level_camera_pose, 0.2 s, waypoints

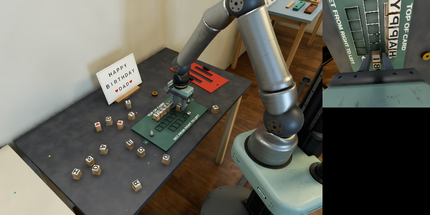R 84 754 835, 1 100 0, -77 1 63, 34. Base. Camera 786, 0 68 74, 100 0 0
R521689459501600500423501563034 B500500500

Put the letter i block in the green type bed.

hold
